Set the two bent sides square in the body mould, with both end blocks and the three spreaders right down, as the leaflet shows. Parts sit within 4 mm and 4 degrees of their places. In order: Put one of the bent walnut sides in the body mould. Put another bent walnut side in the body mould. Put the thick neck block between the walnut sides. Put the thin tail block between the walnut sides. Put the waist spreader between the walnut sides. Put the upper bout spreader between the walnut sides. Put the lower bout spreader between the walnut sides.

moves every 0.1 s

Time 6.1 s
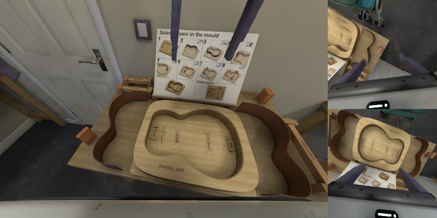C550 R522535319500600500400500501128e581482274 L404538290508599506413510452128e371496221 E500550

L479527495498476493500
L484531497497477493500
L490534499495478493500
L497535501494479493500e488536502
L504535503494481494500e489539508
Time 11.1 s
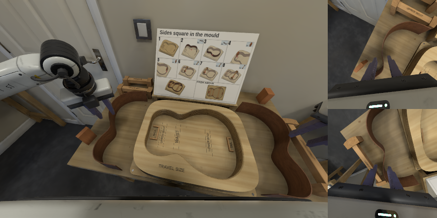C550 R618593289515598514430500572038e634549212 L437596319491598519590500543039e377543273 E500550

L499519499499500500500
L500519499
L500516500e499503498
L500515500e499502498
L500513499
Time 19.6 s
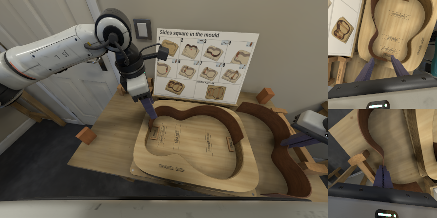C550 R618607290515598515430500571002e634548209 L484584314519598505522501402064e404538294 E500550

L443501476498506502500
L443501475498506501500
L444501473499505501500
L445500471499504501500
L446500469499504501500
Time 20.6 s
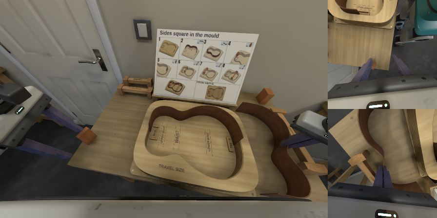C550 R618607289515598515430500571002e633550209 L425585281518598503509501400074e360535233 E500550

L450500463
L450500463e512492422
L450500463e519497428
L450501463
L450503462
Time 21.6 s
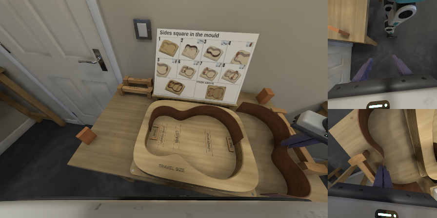C550 R617607289515598515430500571002e633550209 L380593248518598502509501400074e379533173 E500550

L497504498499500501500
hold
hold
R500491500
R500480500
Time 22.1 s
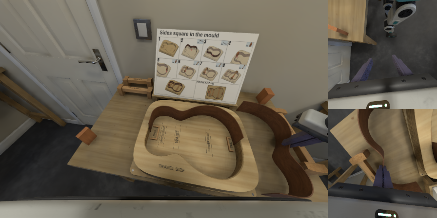C550 R617605289515598515430500571002e633550210 L380593248517598501509500400074e379533173 E500550

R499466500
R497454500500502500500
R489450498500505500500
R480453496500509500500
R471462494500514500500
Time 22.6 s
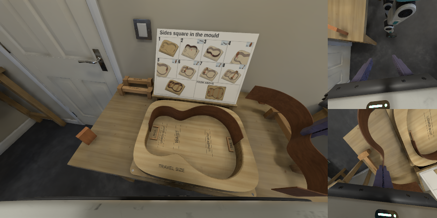C550 R611580288516598514438499578002e635544217 L380593248517598501509500400074e379533173 E500550

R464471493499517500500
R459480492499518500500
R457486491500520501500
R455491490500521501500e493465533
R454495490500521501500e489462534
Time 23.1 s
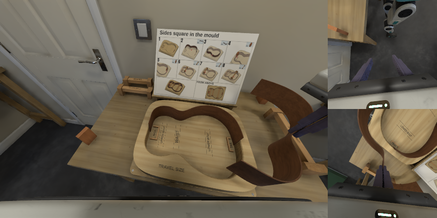C550 R591572284521598507467500594002e634527235 L380593248517598501509500400074e379533173 E500550

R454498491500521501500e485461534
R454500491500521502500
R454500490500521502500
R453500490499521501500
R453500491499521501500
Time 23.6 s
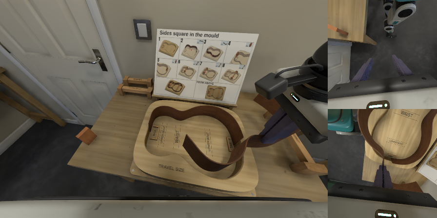C550 R563571278522598498510500599002e622506255 L380593248517598501509500400074e379533173 E500550

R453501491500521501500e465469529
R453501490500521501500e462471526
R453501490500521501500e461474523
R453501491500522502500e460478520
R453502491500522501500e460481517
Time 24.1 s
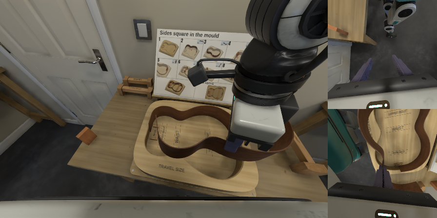C550 R538571273519598490549500587002e600491270 L380593248517598501509500400074e379533173 E500550

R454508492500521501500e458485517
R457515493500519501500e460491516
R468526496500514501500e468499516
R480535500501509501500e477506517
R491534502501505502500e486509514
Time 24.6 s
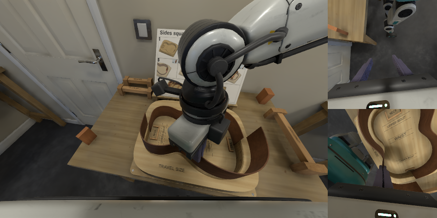C550 R521584271516598485570499572002e580487279 L380593248517598501509500400074e379533173 E500550

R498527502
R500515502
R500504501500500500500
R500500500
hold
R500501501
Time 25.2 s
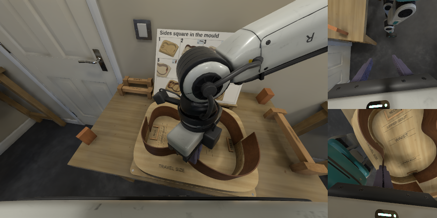C550 R520589271515598485570500571002e578490282 L380593248517598501509500400074e379533173 E500550

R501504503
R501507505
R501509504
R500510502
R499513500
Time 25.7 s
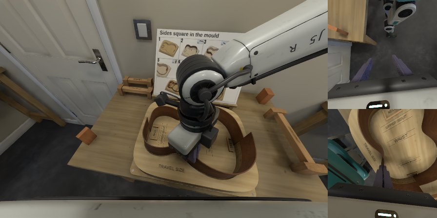C550 R521593273515598485570500571002e577492284 L380593248517598501509500400074e379533173 E500550

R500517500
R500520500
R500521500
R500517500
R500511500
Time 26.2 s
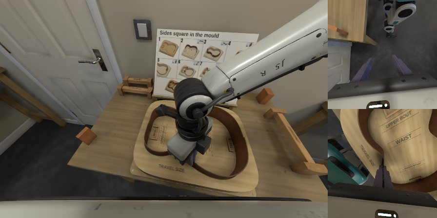C550 R521604273515598485570500571002e574497288 L380593248517598501509500400074e379533173 E500550

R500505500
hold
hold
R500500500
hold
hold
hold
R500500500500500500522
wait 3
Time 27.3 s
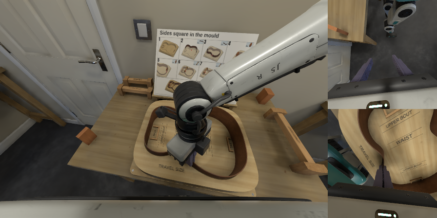C550 R521605273515598485570500571007e573497289 L380593248517598501509500400074e379533173 E500550

hold
hold
hold
hold
R500489500
R501478500
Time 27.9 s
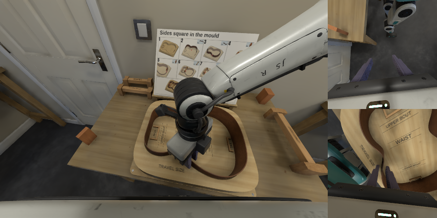C550 R521601273515598485570500571024e574496288 L380593248517598501509500400074e379533173 E500550

R505471503500499500500
R512470508500498499500
R526478519501497499500
R539489529502495499540
R547496534502493498540e539507484
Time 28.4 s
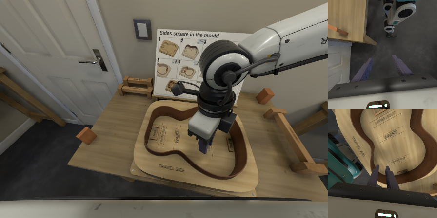C550 R534590283516598488566498575024e589494280 L380593248518598501509500400074e379533173 E500550

R549499536502493498540e536508483
R549500536503493498540
R550501536503493498540
R549501536503493498540e531521485
R549500536503493497526e529523486
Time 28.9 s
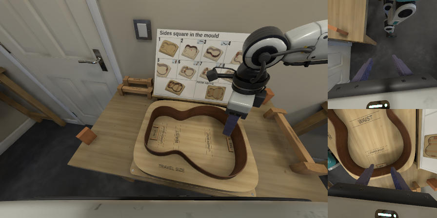C550 R559590300519598494556494583064e609502271 L380593248518598502509500400074e379533173 E500550

R549500536503493498500e524522486
R549501536503493498500e522523487
R550501536503493498500
R550500537503493498500
R549500537503493498500 L500501500
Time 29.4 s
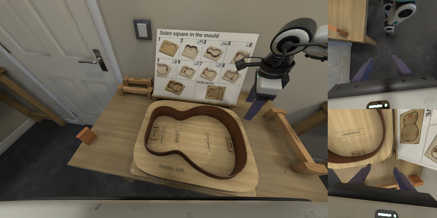C550 R589590322521598502544489589086e620513263 L380593248517598502509500400074e379533173 E500550

R549500537503493498500
R549500537504493498500
R549500537504493498500
R549500537504493499500
R548500537504493499500
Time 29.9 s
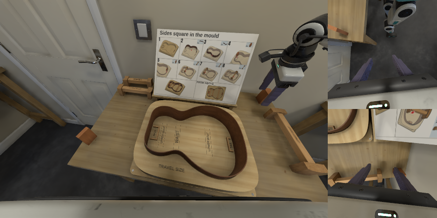C550 R616590341522597510532484593086e622517263 L380593248517598502509500400074e379533173 E500550

R548500537503493499500
R548501538503493498500
R547502538504493498500
R545504535504494499500
R534508527503495499500
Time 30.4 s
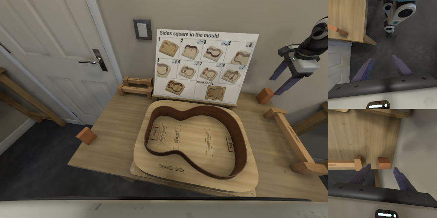C550 R641591360520597516520480596086e616522273 L380593248517598502509500400074e379533173 E500550

R522510518503496498500
R511506510
R503502504501500499500
R500500502
hold
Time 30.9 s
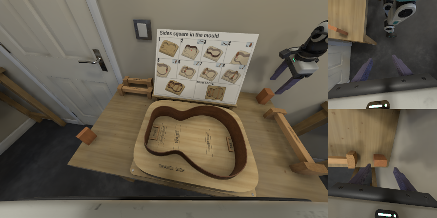C550 R645593363521596518518478596086e613526278 L380593248517598501509500400074e379533173 E500550

hold
R501513501
R502525502
R502528501500499500500
R500524500
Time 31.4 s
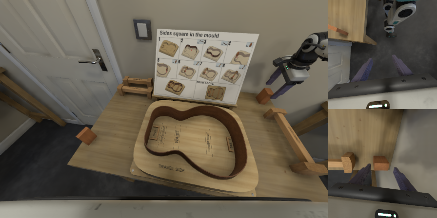C550 R646603363521596519517478596086e612529279 L380593248517598501509500400074e379533173 E500550

R500519500
R500515501
R500509501
R500503500
hold
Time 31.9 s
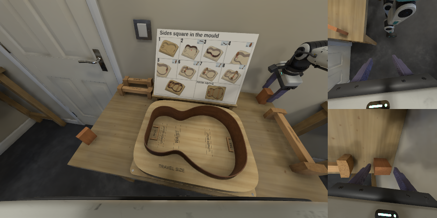C550 R646609364521596519517478596086e612533279 L380593248517598501509500400074e379533173 E500550

R500500500500500500460
R500500500500500500460
R500500500500500500460
R500499500500500500460
R500500500500500500460
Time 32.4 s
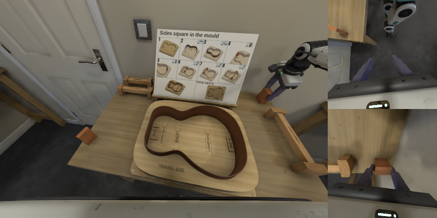C550 R646608363521596519517478596060e612533279 L380593248517598501509500400074e379533173 E500550

R500501501501500500490
R500501501501500500490
R500501501500500500490
hold
hold
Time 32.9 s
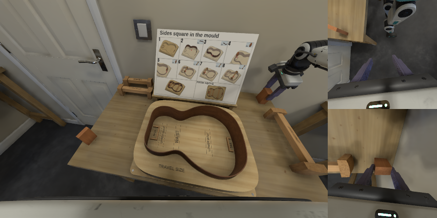C550 R646608364521596518517478596060e612533279 L380593248517598501509500400074e379533173 E500550

hold
R500501500
hold
hold
R500489500
R499474499
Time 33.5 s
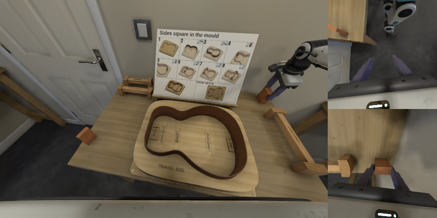C550 R645608363521596518517478596060e612532279 L380593248517598501509500400074e379533173 E500550

R496458496500500500490
R491450490500500500490
R481453480499500500490
R472462470498500501500
R465476463498500501500e519483469
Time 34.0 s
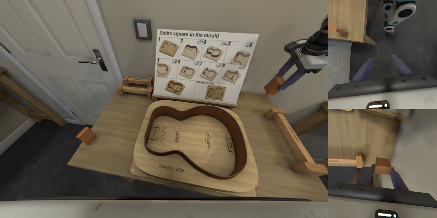C550 R637583355521596518517478596056e620520268 L380593248517598501509500400074e379533173 E500550

R460489460497500501500
R455497461496500501500
R451500464496500501500
R448501469496501501500
R446501473
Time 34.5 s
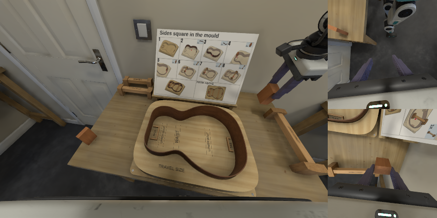C550 R612580336521597514517482597056e626517256 L380593248517598501509500400074e379533173 E500550

R444501477497500502500e494492507
R443501479496500502500e489488513
R442501481496500501500e486488518
R441501483497499501500e482487522
R441501485497500501500e478485524
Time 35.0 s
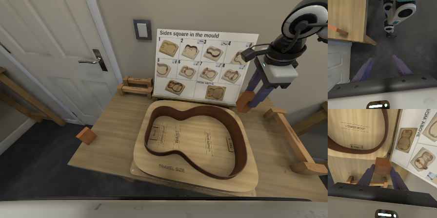C550 R584580325520597510517487598056e619511264 L380593248517598501509500400074e379532173 E500550

R441501487497500501500e473486527
R441501488497500502500e469487527
R441501488497500502500e466488527
R441500488e463489526
R442500487498500501500e460490525
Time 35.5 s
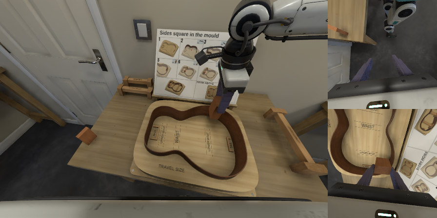C550 R549580318519598505518492598056e601504279 L380593248517598501509500400074e379533173 E500550

R442500487497500501500e457492523 L500500500
R442501489497500501500e455495521
R442504489497499501500e453499519
R442507489498499502500e452502517
R443512490499500502500e451505514
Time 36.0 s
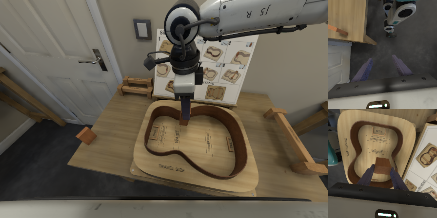C550 R516582311518598500517497598056e575501291 L380593248517598501509500400074e379533173 E500550

R445518491498500501500e451510512
R450526493
R457531495499500501500
R472530498
R485524501
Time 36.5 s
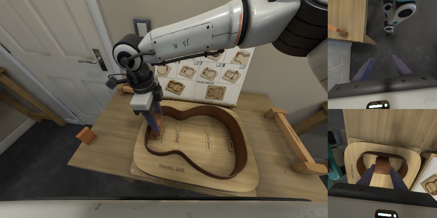C550 R492596307518598497517500598056e551510296 L380593248517598501509500400074e379533173 E500550

R494513502
hold
R500500500
hold
hold
R500498501503499499500
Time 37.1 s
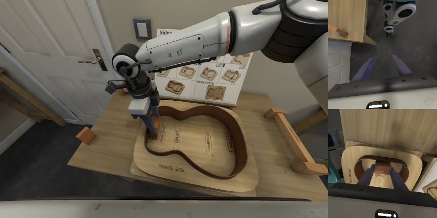C550 R490599308517598497517500598056e549512297 L380593248517598501509500400074e379533173 E500550

R500496502506499499500
R500497501504499499500
hold
hold
R496504500
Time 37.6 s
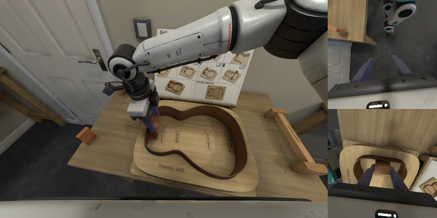C550 R490598308519598503516494599056e548510296 L380593248517598501509500400074e379533173 E500550

R493507501501500500500
R494509501
R497510501
R500510500
R500509500
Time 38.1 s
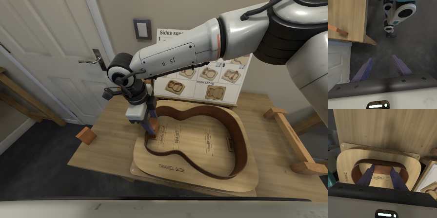C550 R487603309519598503516494599056e545513296 L380593248517598501509500400074e379533173 E500550

R500505500
hold
hold
R500500500
hold
hold
hold
R500500500500500500522
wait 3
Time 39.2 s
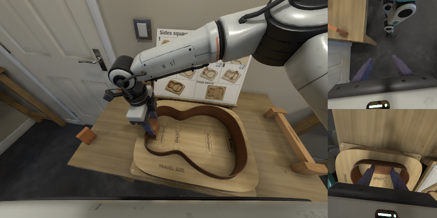C550 R488604309519598503516494599061e545513297 L380593248517598501509500400074e379533173 E500550

hold
hold
hold
hold
R510500497500503500500
R521499492500506501500
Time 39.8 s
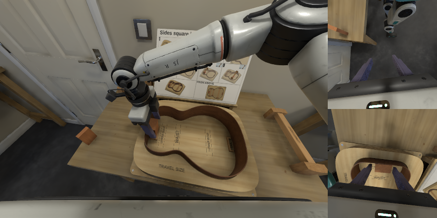C550 R491604307519598503519494598078e547513297 L380593248517598501509500400074e379533173 E500550

R534496488500510502500
R543494485499512502500
R547494484499513502500
R548494484500514502500
R548494487500514502500
